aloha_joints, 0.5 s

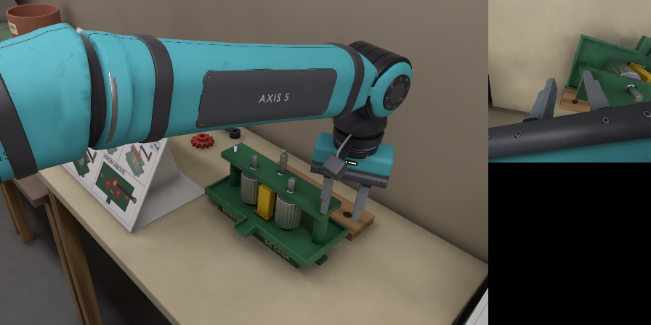R joints 1 -11 113 0 78 -36, 539 -9 145, 1 0 -100, -57 82 0, 39. Base. Camera 88 -318 591, 51 64 -57, 80 -60 4
[0.020, -0.199, 1.965, 0.005, 1.365, -0.626, 0.36, 0.000, 0.000, 0.000]

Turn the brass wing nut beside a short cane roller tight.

[-0.055, -0.159, 1.929, 0.004, 1.364, -0.554, 0.36, 0.000, 0.000, 0.000]
